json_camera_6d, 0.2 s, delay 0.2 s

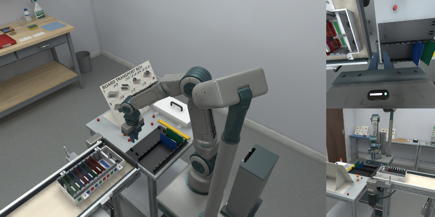R -147 155 1230, 0 77 64, 66 -49 58, 15. Base. Camera 1090, -1 -76 -65
{"arm": {"position": [-0.147, 0.155, 1.230], "rotation": [-0.755, -0.421, 0.502, 0.655, -0.486, 0.578], "gripper": 0.015}, "base": [0.000, 0.000, 0.000]}

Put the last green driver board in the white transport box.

{"arm": {"position": [-0.044, 0.119, 1.288], "rotation": [-0.755, -0.425, 0.499, 0.655, -0.491, 0.574], "gripper": 0.015}, "base": [0.000, 0.000, 0.001]}
